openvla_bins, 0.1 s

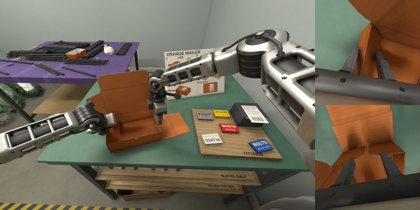R 1 61 589, 0 73 68, 29 65 -70, 56. L -222 108 580, 1 34 94, 94 -31 10, 38. Base. Head -15 43. Camera 527, 0 -74 -68

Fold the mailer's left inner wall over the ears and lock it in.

128 128 128 128 128 128 129 126 132 130 134 120 137 66 128 128 128 128 128
